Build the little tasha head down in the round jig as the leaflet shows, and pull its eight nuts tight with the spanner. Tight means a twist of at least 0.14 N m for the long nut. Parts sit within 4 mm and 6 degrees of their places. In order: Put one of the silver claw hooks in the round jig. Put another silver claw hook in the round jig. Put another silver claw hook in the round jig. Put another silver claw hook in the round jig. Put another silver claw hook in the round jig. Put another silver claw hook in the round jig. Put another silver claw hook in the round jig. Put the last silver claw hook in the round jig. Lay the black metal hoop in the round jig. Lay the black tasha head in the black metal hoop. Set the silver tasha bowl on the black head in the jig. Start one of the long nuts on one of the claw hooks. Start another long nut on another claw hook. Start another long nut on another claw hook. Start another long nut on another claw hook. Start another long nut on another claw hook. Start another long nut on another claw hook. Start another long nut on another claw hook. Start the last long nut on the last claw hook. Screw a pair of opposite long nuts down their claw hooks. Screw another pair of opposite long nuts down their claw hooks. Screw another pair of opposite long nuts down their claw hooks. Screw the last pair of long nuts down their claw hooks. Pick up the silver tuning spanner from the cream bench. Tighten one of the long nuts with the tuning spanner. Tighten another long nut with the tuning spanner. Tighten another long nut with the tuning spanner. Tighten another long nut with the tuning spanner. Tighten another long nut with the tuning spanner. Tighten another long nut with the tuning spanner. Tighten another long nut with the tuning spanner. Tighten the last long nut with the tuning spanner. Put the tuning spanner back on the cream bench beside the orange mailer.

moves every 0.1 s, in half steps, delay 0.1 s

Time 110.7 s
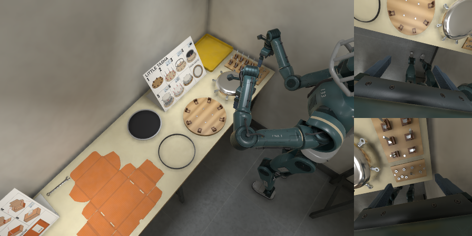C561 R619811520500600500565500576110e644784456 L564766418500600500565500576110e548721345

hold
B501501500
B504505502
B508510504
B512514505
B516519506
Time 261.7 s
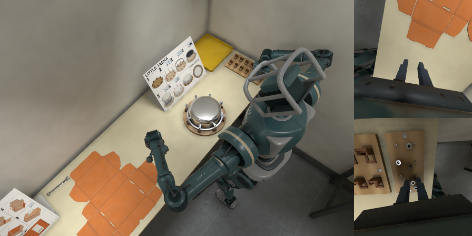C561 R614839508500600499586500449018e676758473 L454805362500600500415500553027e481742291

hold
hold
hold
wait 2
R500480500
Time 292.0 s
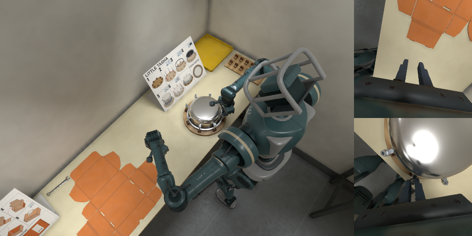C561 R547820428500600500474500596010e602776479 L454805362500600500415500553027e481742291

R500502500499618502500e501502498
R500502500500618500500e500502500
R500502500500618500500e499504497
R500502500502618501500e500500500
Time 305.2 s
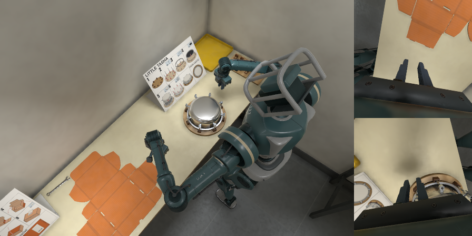C561 R549817477500600500553500415018e618783480 L454805362500600500415500553027e481742291

R614510559500496500500e623472507
R613510561500496500500e616468498
R612510559498494499500e609462491
R613512561e606454484
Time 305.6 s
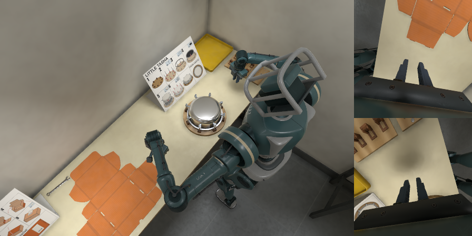C561 R574819491499600501556501417018e645777481 L454805362500600500415500553027e481741291

R612510559500496500500
R613510561500496500500
R612510559500496500500
R606514558500496500500
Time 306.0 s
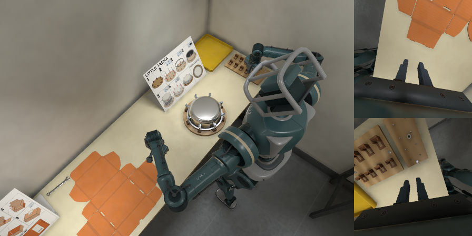C561 R599822504499600500559501419018e667766477 L454805362500600500415500553027e481741291

R599522553501496498500
R576540541501496498500
R551556529
R524554514
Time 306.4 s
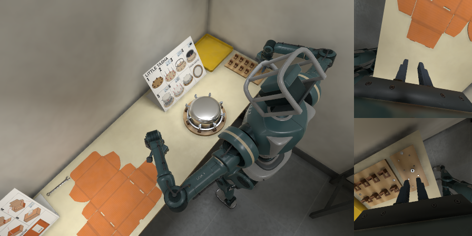C561 R618829515499600500561501421018e678756472 L454805362500600500415500553027e481741291

R509542504500500500500
R502522501
hold
hold
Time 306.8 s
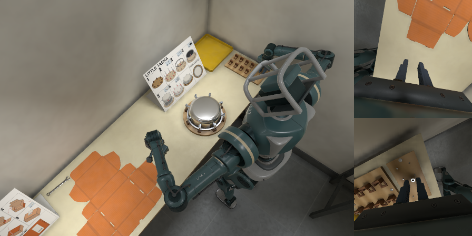C561 R620836516499600500561501421018e678758472 L454805362500600500415500553027e481741291

hold
R498514499
R498528499
R501522498
R500506500500500500482
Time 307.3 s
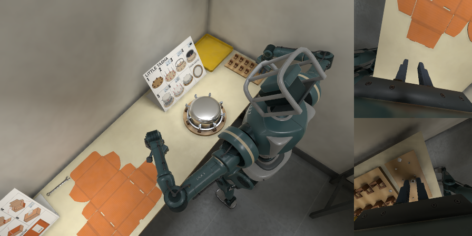C561 R620839516499600500561501421018e677760472 L454805362500600500415500553027e481741291

R500500500
hold
hold
hold
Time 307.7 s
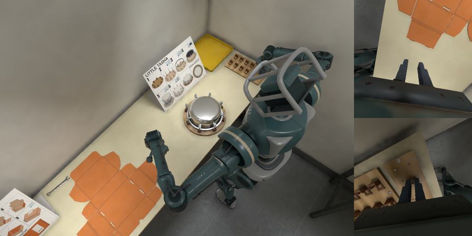C561 R620840516499600500561501421010e677760472 L454805362500600500415500553027e481741291

hold
R500480500
R500454500
R498426499500498500500
R496412495500490500500
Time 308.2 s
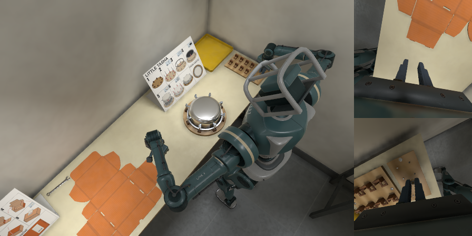C561 R620833516499600501561501421010e678758472 L454805362500600500415500553027e481741291

R484420485500460500500
R470440473498428499500
R458464465498406499500
R452486461500394500500
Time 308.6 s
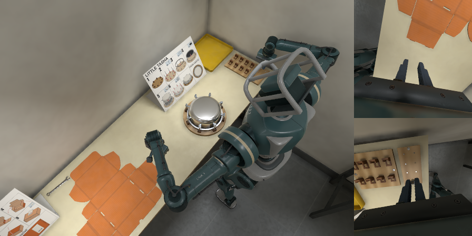C561 R615817512499600501587501451010e680752472 L454805362500600500415500553027e481741291

R449496457500388500500
R451496458499388497500
R451496458499388497500e472520517
R449494457498386499500e473522516
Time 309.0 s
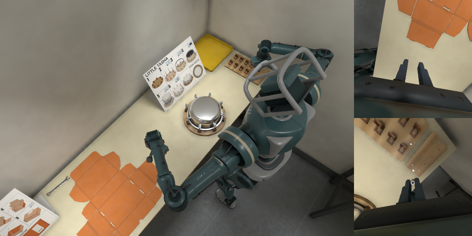C561 R604816502500600501594500534010e676757474 L454805362500600500415500553027e481741291

R451494458497388501500e471524515
R451496458498388499500e466526516
R451496458500388500500
R451496458500388500500
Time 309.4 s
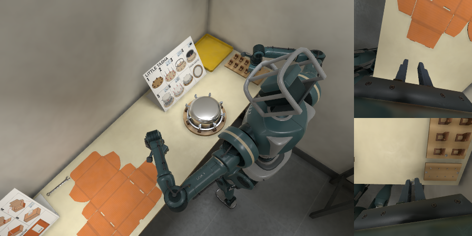C561 R593814492500600500535500594010e668762478 L454805362500600500415500553027e481741291

R451494458498386499500
R450494460498388499500
R451496458498388499500
R451496458500388500500
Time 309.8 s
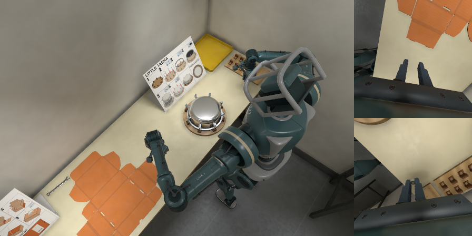C561 R582813483500600500451500587010e658768481 L454805362500600500415500553027e481741291

R451496458499388502500
R449498457497386501500
R450500460498388499500
R450500460500386500500
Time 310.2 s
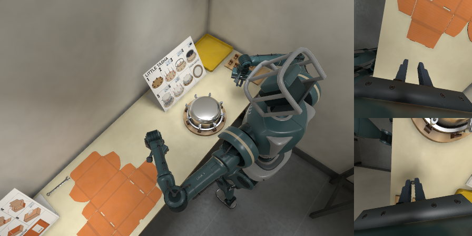C561 R571812473500600500402500519010e646771484 L454805362500600500415500553027e481741291

R449500457499386502500
R449500457499388502500
R449500457500388500500
R451500458498388499500
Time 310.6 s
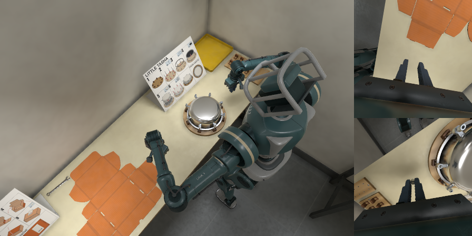C561 R560812464500600500422500437010e633772486 L454805362500600500415500553027e481741291

R451500458497386501500e438476507
R451500458499388502500e440464508
R455504463500398500500
R462510467498412499500
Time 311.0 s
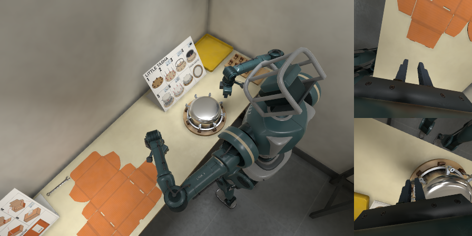C561 R549813454500600501497501400010e619768487 L454805362500600500415500553027e481741291

R477520480497446501500
R491526492499478502500
R499520497
hold
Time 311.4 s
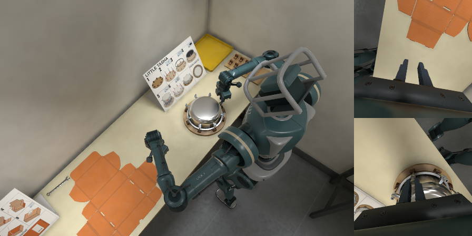C561 R545817451500600500531500405010e612768486 L454805362500600500415500553027e481741291

hold
hold
R499506502
R497512501
R498514499
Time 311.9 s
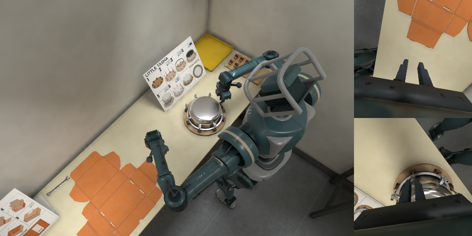C561 R545818451500600500530500405010e612768485 L454805362500600500415500553027e481741291

R500512500502508501500
R500508500502548501500
R499504502500594500500
R499504502500614500500
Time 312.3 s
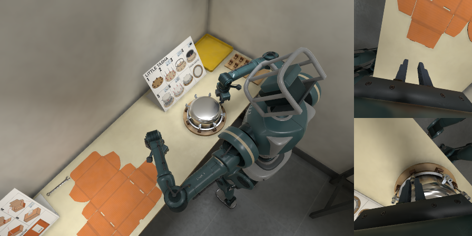C561 R545820451500600501515501401010e612770485 L454805362500600500415500553027e481741291

R502506501502618501500
R502506501502618501500
R500504500500618500500
R500504500500618500500e502514494
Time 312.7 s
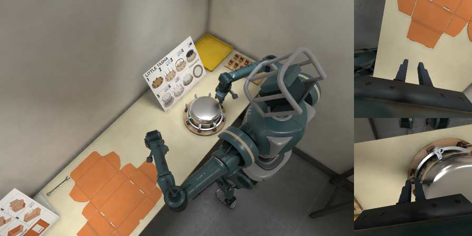C561 R545820451500600500434500425010e613775483 L454805362500600500415500553027e481741291

R500504500502618501500e499506497
R500504500502620501500e502500501
R500504500499620502500e503502499
R500504500499618502500e504504498
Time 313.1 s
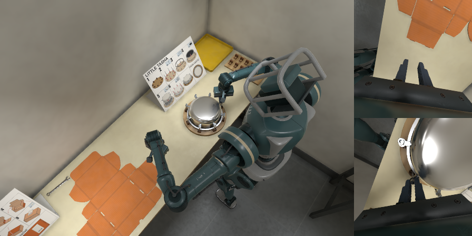C561 R545820451500600501400500505010e613777482 L454805362500600500415500553027e481741291

R500504500500618500500e501504498
R501504498500620500500e500502500
R500504500500618500500e502502501
R500504500502620501500e504502501
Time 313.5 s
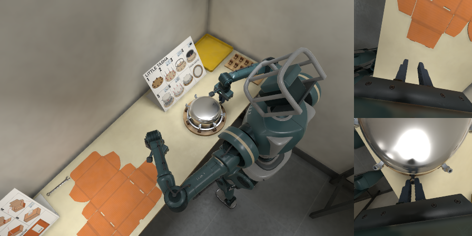C561 R545820451500600500441500581010e613778482 L454805362500600500415500553027e481742291

R500504500502620501500e501500498
R498502499501620503500e500500500
R498502499499620502500e502500501
R500502500499618502500e500500500
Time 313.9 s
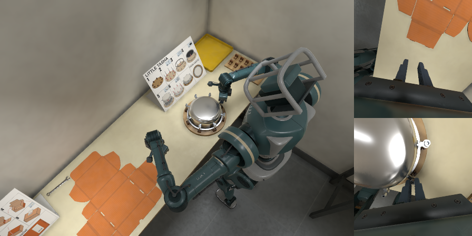C561 R545820451500600501528499596010e613777482 L454805362500600500415500553027e481741291

R500502500500618500500e500500500
R500502500500616500500e500500500
R499502502502616501500e500500500
R499502502502618501500e500500500
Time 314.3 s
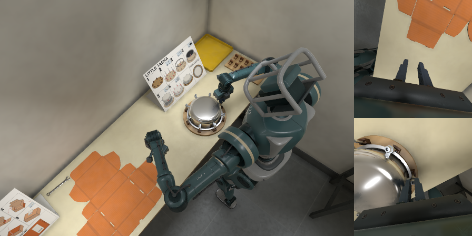C561 R545820450500600500592500538010e613777482 L454805362500600500415500553027e481742291

R497502501499618502500e500500500
R497502501501618503500
R499500502502610501500
R500500500500568500500
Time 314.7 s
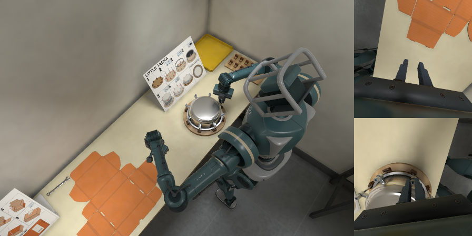C561 R545820451500600500587500451010e613779481 L454805362500600500415500553027e481742291

hold
hold
R500500500502500501500
hold
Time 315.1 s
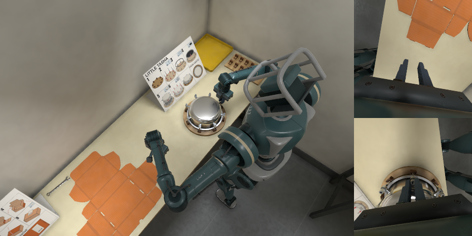C561 R545820451500600500569500428010e613781480 L454805362500600500415500553027e481742291

hold
R499500502500500500510
R499500502500500500508
R500500500
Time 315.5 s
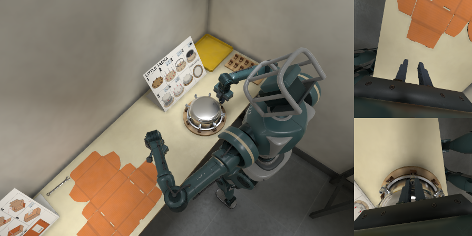C561 R545820451500600501569501428013e613781480 L454805362500600500415500553027e481742291

hold
hold
hold
R501484498500492500500 L508502520500504500500
R501468496500478500500e493478510 L519506544500508500500
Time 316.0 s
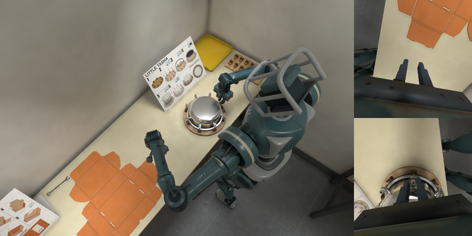C561 R545820451500600501569501428018e613781480 L454805362500600500415500553027e481742291

R500476493498446499500e492474512 L530508570500514500500
R501494488498414499500e493468514 L540510591500518500497
R500500486498396499500e493464517 L544512604500520500500
R502500487500392500500 L546512605501520498500e459516595
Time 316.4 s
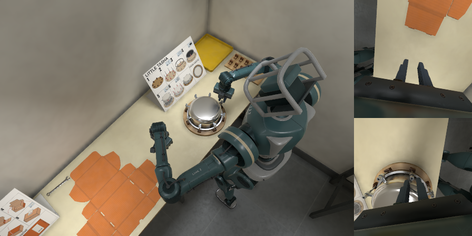C561 R545816449500600500592500460018e611776482 L461807376500600500421500561024e473744302

R503500485500390500500 L548512606501522498500e464512601
R501500484498392499500 L546512605500522500500e472514604
R500498486498390499500 L546514607500522500500e480516607
R500498486500392500500 L546512605502522501497e490516609
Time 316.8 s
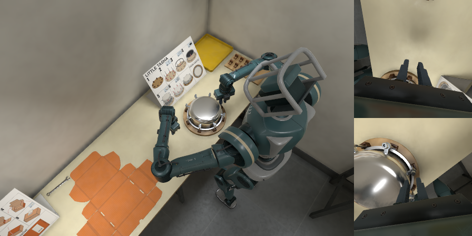C561 R545816445500600500591500541018e610770484 L471809400500600499432501573024e465748325

R501500484500392500500 L548510606502520501500e499516610
R501500484500390500500 L548512606503520499500e508514611
R503500485498390499500 L546514605501522498500e516508609
R501498484499390497500 L545512602500522500500e524508605
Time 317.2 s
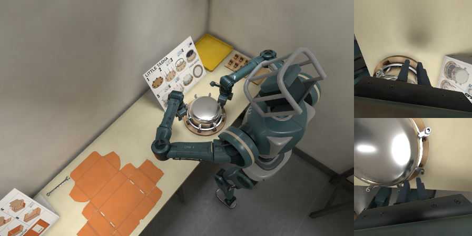C561 R545816442499600500531500595018e608766485 L482812423500600500445500583021e465751350

R501500484500392500500 L540510591502518501500
R500500486500392500500 L532510574502514501497
R503500485500390500500 L522512550502510501497
R501498484500390500500 L513516528501506498500
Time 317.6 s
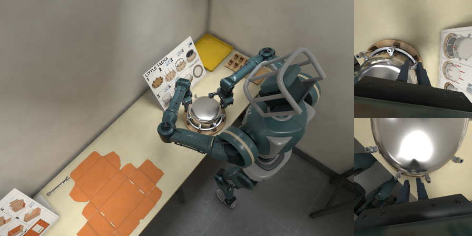C561 R546816439500600500450500587018e605762486 L490815443500600499457500590018e471753371

R501498484500390500500 L505512511
R500500486500392500500
R501500484501392498500e486480500 L500500500502500501500
R501500484499390497500e482478498
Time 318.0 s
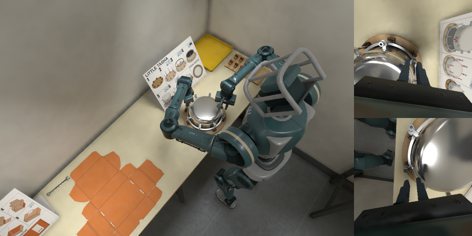C561 R546815435499600500402499521018e603759486 L492817447501600500459500591018e473754374

R501498484498390499500e488482499 L498500499
R502500487500392500500e490482501
R502500487500392500500
R501500484498392499500
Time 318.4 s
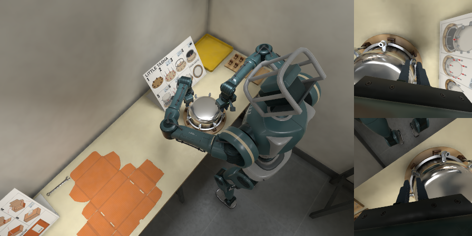C561 R546815432500600501419500441018e599754485 L492817447500600500459500591018e473754374

R501498484498396499500
R501500488500406500500
R500506493500432500500
R500512493500458500500
